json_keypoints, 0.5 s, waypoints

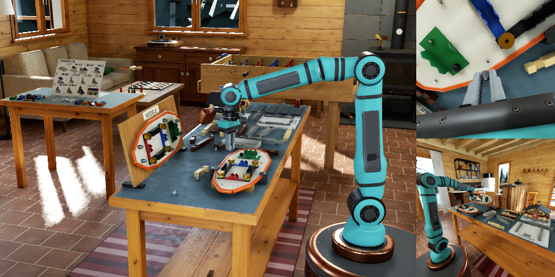R 634 -116 93, 0 -1 -100, 74 67 0, 15. Base. Camera 964 1904 735, -11 -95 -28, -99 12 0
{"arm": {"points": [633.8, -115.1, 213.5, 620.9, -127.5, 93.6, 646.7, -104.1, 93.4]}, "base": [0.0, 0.0, 0.000]}

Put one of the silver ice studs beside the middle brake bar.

{"arm": {"points": [632.6, -103.8, 203.1, 625.4, -110.6, 83.1, 639.8, -96.7, 83.2]}, "base": [0.0, -0.1, 0.000]}
